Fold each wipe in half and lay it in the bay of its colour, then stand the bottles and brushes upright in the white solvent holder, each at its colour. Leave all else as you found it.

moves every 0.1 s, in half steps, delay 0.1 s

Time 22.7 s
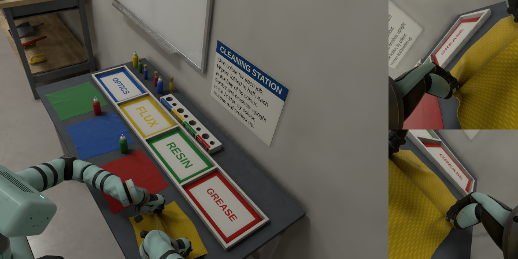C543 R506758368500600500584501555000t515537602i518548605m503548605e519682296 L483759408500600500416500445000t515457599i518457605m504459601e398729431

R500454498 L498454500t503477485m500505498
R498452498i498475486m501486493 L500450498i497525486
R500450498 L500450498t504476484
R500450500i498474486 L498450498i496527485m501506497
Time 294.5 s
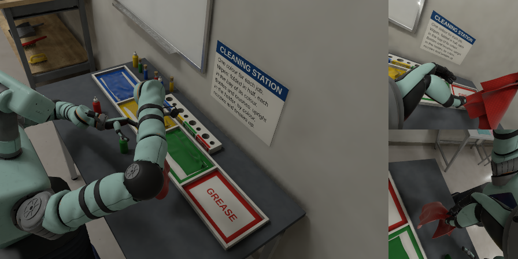C543 R478688425523590536451543424002t512532605i518544606m503549605e481645357 L456708456570526433431500428044t513489604i518433605m503432605e360730512

R498498498500500500500
hold
hold
R500496498
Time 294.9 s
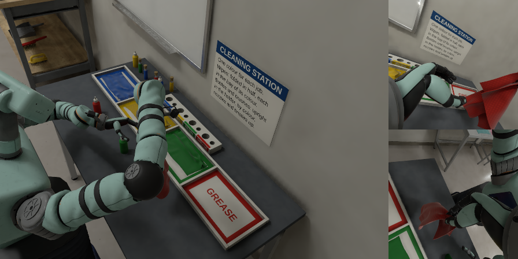C543 R478688425523591536450542424002t512532605i518544606m503549605e481645357 L456708456570526433431500427044t513489604i518433605m503432605e360730512

hold
hold
hold
hold
hold
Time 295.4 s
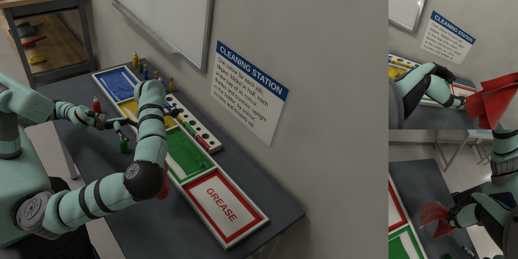C543 R478688425523591536450542424002t512532605i518544606m503549605e481645357 L456708456570526433431500428044t513489604i518433605m503432605e360730512

hold
hold
hold
hold
hold
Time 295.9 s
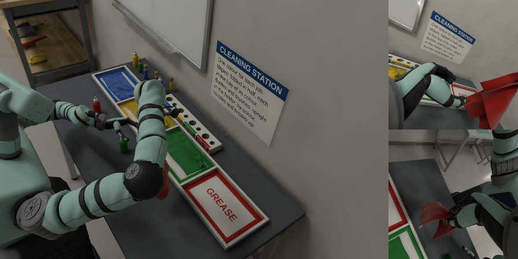C543 R478688425523591536450542424002t512532605i518544606m503549605e481645357 L456708456570526433431500428044t513489604i518433605m503432605e360730512

hold
hold
hold
hold
L504492489498502498500t500496500i500503500m500503500
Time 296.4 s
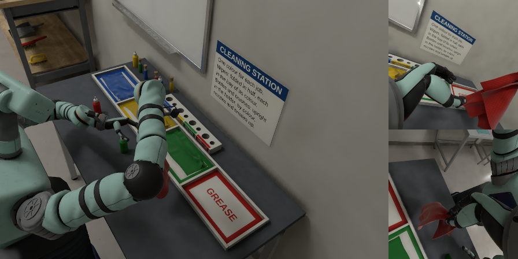C543 R478688425523591536450542424002t512532605i518544606m503549605e481645357 L456708456570526433431500428044t513489604i518433605m503432605e360730512

L510488478497506496500t500495500i500505500m500505500e520496498
L518486470495510495500t500495500m500505500
L524488465493514495500t500499500i500502500m500502500
L525488460495514493500t500491498i500506499m500503499
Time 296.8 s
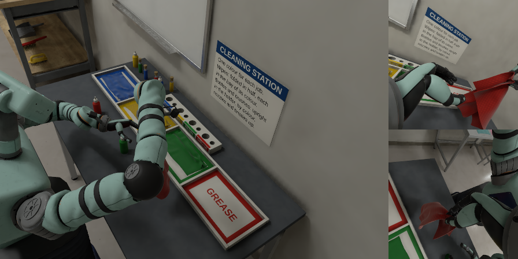C543 R478688425523591536450542424002t512532605i518544606m503549605e481645357 L460706451567521429427500432035t513484604i518437605m503437605e364730511

L527492460495510495500t500499500i500502500m500502500
L527498460495506497500t500493499i500504499m500503499
L527500460t502481495i500513497m500507498
L524502467t500497500i500502500m500501500
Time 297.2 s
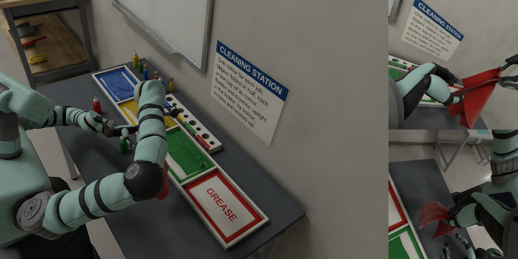C543 R478688425523591536450542424002t512532605i518544606m503549605e481645357 L466705442562517424423500437025t513479603i518442604m503440604e372732507

L519504474t499507502i500495502m500498502e527504482
L513504481t499512503i500492502m500496502
L508502488
L503500493
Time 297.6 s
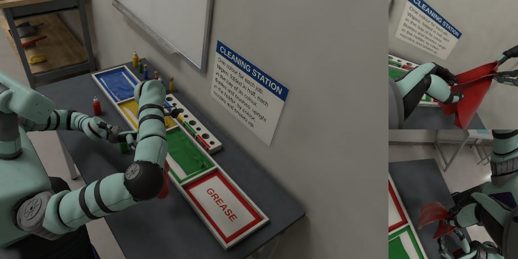C543 R479688425523591536450542424002t512532605i518544606m503549605e481645357 L470706437562517424423500437028t513480604i518440605m503440605e379734502

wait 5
L498498500
hold
hold
Lt500496500i500503500m500503500
Lt500494500i500505500m500506500
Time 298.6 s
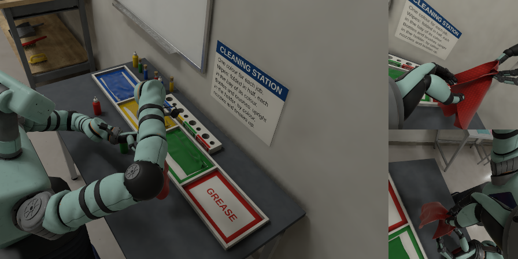C543 R478688425523591536450542424002t512532605i518544606m503549605e481645357 L471707437563517424423500437030t513482605i518440605m503439606e379735501

Lt500494500i500505500
Lt500495500i500505500m500506500
Lt500496500i500505500m500506500
Lt500495500i500505500m500506500
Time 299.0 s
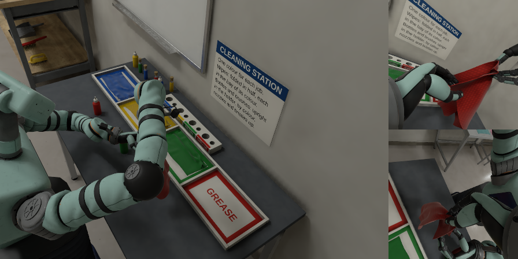C543 R478688425523591536450542424002t512532605i518544606m503549605e481645357 L471707437563517424423500437016t513475605i518446605m503446606e379735501

Lt500495500i500506500m500506500
Lt500495500i500505500
Lt501491497i500507498m500504498
Lt500498500i500502500m500501500
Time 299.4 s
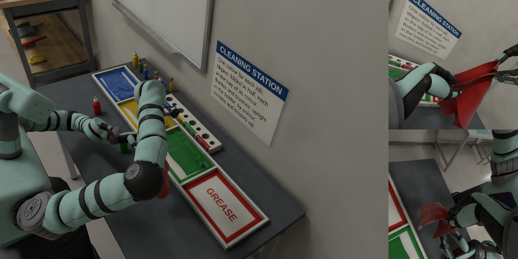C543 R478688425523591536450542424002t512532605i518544606m503549605e481645357 L471707437563517424423500437004t513469605i518452606m503453606e379735501

hold
Lt500498500i500502500m500501500
Lt500491496i500507497m500504498
Lt501490496m500505498
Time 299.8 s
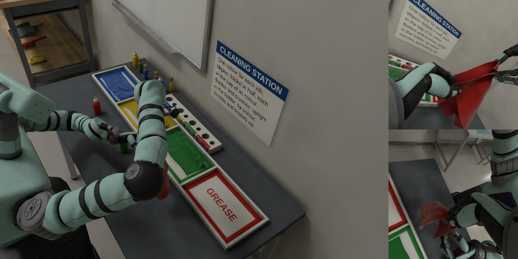C543 R478688425523591536450542424002t512532605i518544606m503549605e481645357 L471707437563517424423500437000t513467604i518455605m503454605e379735501

Lt500494498i499505498m500502499
Lt500496499i499503499
Lt500498499i499502499
Lt500499500i500502500m500500501
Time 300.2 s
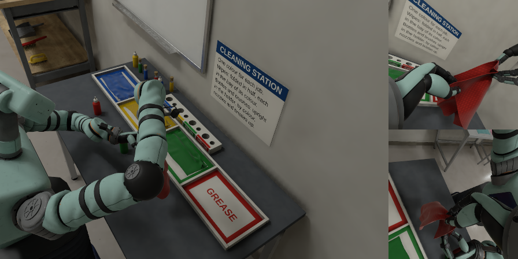C543 R478688425523591536450542424002t512532605i518544606m503549605e481645357 L471707437563517424423500437000t513466604i518455605m503456604e379735501

hold
Lt500499500i500501500m500499501
Lt500499500
hold
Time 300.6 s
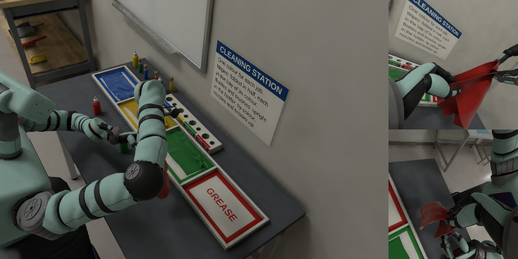C543 R478688425523591536450542424002t512532605i518544606m503549605e481645357 L471707437563517424423500437000t513467604i518455605m503456605e379735501

hold
hold
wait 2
R494488501 L496488501t501491497i500507497m500503498
R493480504 L493478504t503479490i499515493m501508496
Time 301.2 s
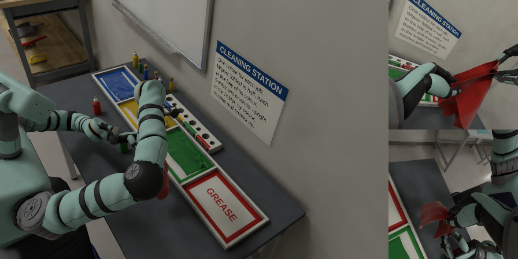C543 R478687425523591536450542424002t512532605i518544606m503549605e481645357 L471707437563517424423500437000t513466604i518455605m503455605e379735501

R491472506 L491470508t505468481i498523488m501511494
R491464508 L491462508502500500500t505466478i498524486m501511494
R490458510 L489456508
R488454511 L490452510i498524486
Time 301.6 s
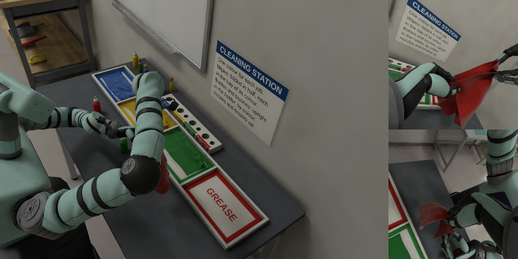C543 R477681426523591536450542424002t512532605i518544606m503549605e479642359 L469700439563517424423500437000t513463603i518456605m503460603e381731503

R488454511 L490452510
R490454510 L488452511t505468479e506462519
R490454510 L488452511e504460520
R488454511 L490452510m502507496e503462516
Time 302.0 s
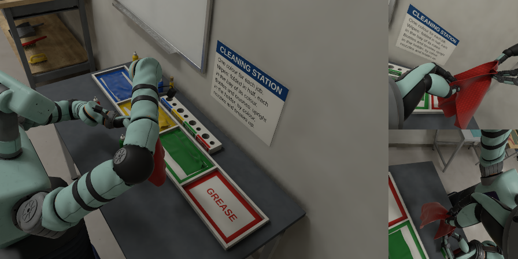C543 R475671429523591536450542424002t512532605i518544606m503549605e475637362 L467690441563517424423501437000t513462603i518456605m503462602e382724507

R488454511 L490452510e503464514
R490454510 L490454510e503466514
R490460510 L491460508e502470512
R491466508 L491464506t505467479e502474510
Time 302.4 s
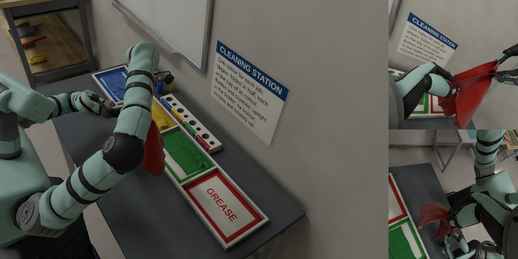C543 R473661432523591536450542424002t512532605i518544606m503549605e470631366 L466680444563518424423501437000t513462603i518456605m503462602e383715510

R495474503 L493472505e499480506
R494482501 L496480503i497526486e499488504
R496490501 Li497526485m502507496
L498496498t505467478i497527485
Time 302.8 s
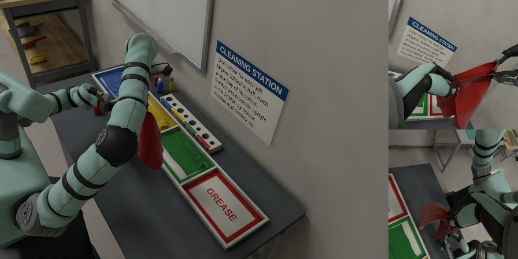C543 R472657433523591536450542424002t512532605i518544606m503549605e466628368 L465675445562517424423501437000t513462603i518455606m503462603e383710512

Lm502508495
hold
hold
hold
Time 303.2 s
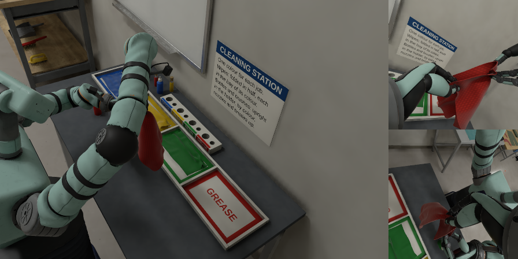C543 R472657433523591536450542424002t512532605i518544606m503549605e466628368 L465675445563517424423501437000t513461603i518455606m503462603e383710512

hold
hold
hold
hold
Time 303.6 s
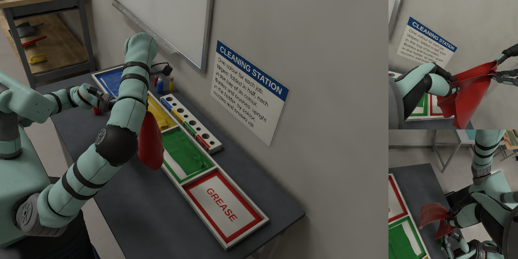C543 R472657433523591536450542424002t512532605i518544606m503549605e466628368 L465675445563517424423501437000t513461603i518455606m503462603e383710512

hold
hold
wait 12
R504506491
R509514482
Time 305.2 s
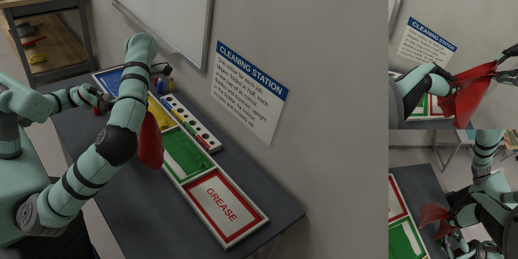C543 R472657433523591536450542424002t512532605i518544606m503549605e466628368 L465676445563517424423501437000t513461603i518455606m503462603e383710512

R514522477
R516530476
R512536479
R509540484
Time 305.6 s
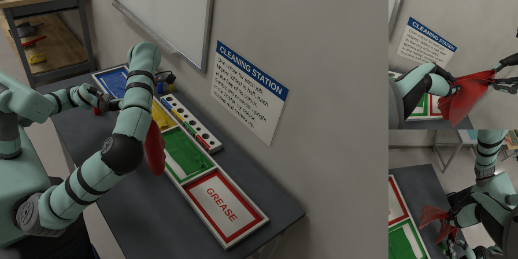C543 R475662429523590536450543425002t512532605i518544606m503549605e470631363 L465676445563517424423501437000t513461603i518455606m503462603e383710512

R506540489
R502540491
R501532494
R499522496
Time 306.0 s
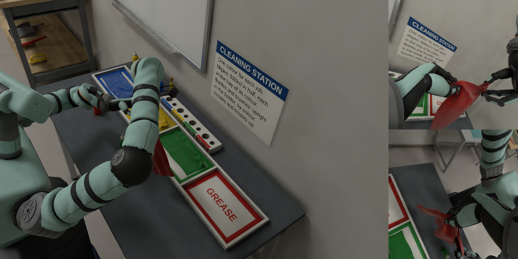C543 R477672427523590536450543424002t512532605i518544606m503549605e475637360 L465676445563517424423501437000t513461603i518455606m503462603e383710512

R498510498
hold
hold
hold
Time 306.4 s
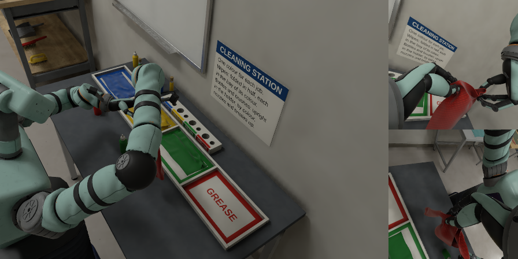C543 R477675426523591536450542424002t512532605i518544606m503549605e477638359 L465675445563517424423501437000t513461603i518455606m503462603e383710512

hold
R499494496
R501492494t501497500i500503501m500504501
R502490491t501487500i501514501m500512501
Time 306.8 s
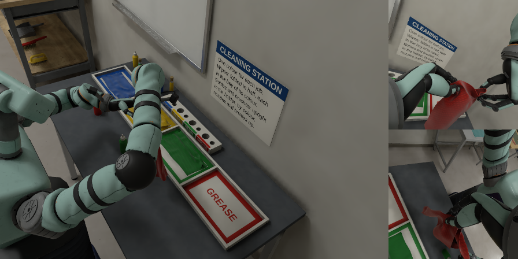C543 R477675426523591536450542424002t512532605i518544606m503549605e477638359 L465676445563517424423501437000t513461603i518455606m503462603e383710512

R504490489t501481500i500519500m501516500
R507492486t500483500i500520499m501514500
R511492482
R514490477
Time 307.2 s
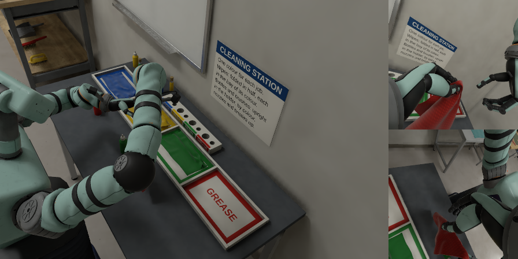C543 R479673424523591536450543424034t513516605i518561606m504564605e476638357 L465675445563517424423501437000t513461603i518455606m503462603e383710512

R515490475
R516492470
R518492470
R513494481
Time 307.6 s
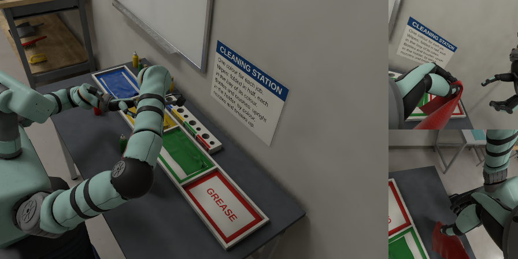C543 R483672418523590536450543425043t512511605i518568606m504567606e476637352 L465676445563517424423501437000t513461603i518455606m503462603e383710512

R503496493
hold
hold
hold
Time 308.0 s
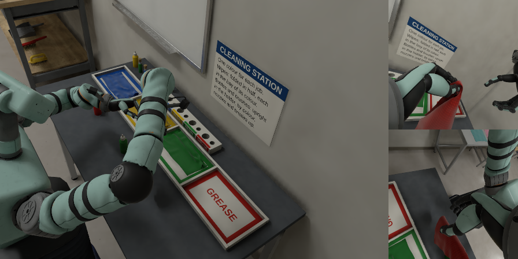C543 R485672416523591536450542425043t512511605i518568606m504567606e476637350 L465676445563517424423501437000t513461603i518455606m503462603e383710512

hold
R496496499
hold
hold
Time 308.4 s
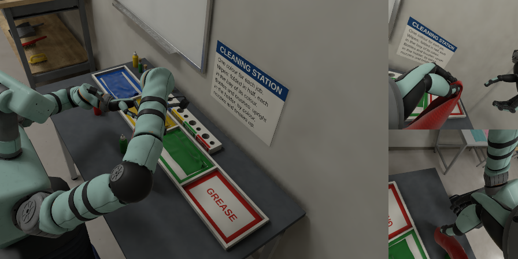C543 R485671416523591536450542424043t512511605i518568606m504567606e476637350 L465676445563517424423501437000t513461603i518455606m503462603e383710512

hold
hold
hold
hold
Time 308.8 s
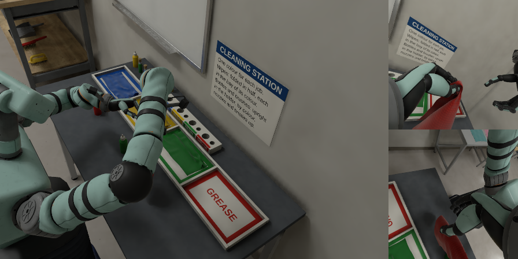C543 R485671416523591536450542424043t512511605i518568606m504567606e476637350 L465676445563517424423501437000t513461603i518455606m503462603e383710512

hold
hold
hold
hold
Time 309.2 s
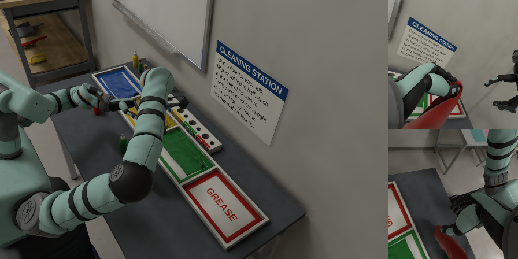C543 R485671416523591536450542424043t512511605i518568606m504567606e476637350 L465676445563517424423501437000t513461603i518455606m503462603e383710512

hold
hold
hold
hold
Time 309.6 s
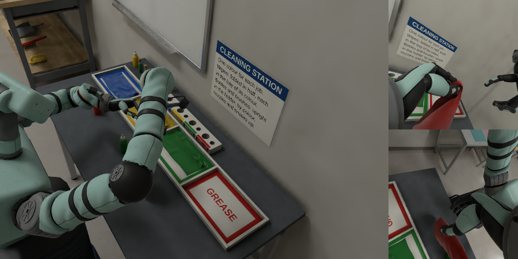C543 R485671416523591536450542424043t512511605i518568606m504567606e476637350 L465676445563517424423501437000t513461603i518455606m503462603e383710512

hold
hold
hold
hold
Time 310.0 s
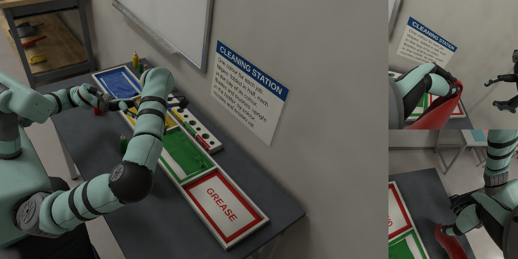C543 R485671416523591536450542424043t512511605i518568606m504567606e476637350 L465676445563517424423501437000t513461603i518455606m503462603e383710512

hold
hold
hold
hold
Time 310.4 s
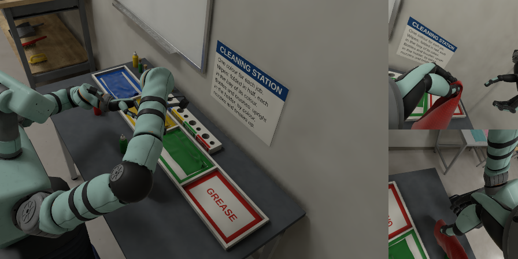C543 R485671416523591536450542424043t512511605i518568606m504567606e476637350 L465676445563517424423501437000t513461603i518455606m503462603e383710512

hold
hold
hold
hold
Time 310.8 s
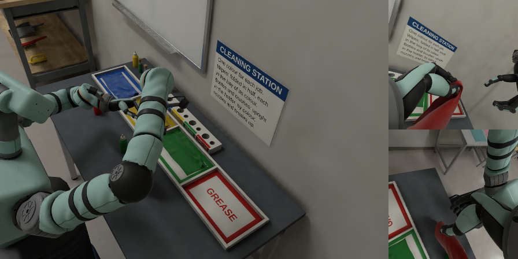C543 R485671416523591536450542424043t512511605i518568606m504567606e476637350 L465676445563517424423501437000t513461603i518455606m503462603e383710512

hold
hold
hold
hold
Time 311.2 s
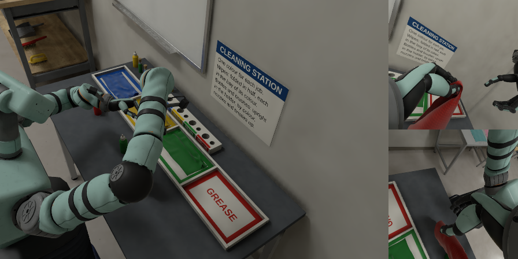C543 R485671416523591536450542424043t512511605i518568606m504567606e476637350 L465676445563517424423501437000t513461603i518455606m503462603e383710512

hold
hold
hold
R498498498500494498500
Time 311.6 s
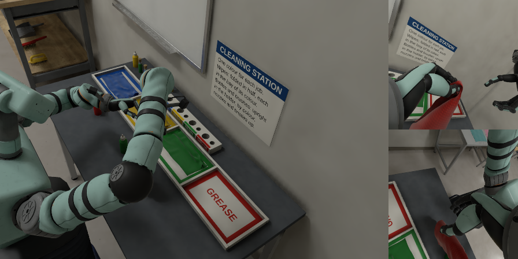C543 R485671416523591536450542424043t512511605i518568606m504567606e476637350 L465676445563517424423501437000t513461603i518455606m503462603e383710512

R499500496497488496500
R501502494495480497500
R502504491493476497500
R502506491493472495500
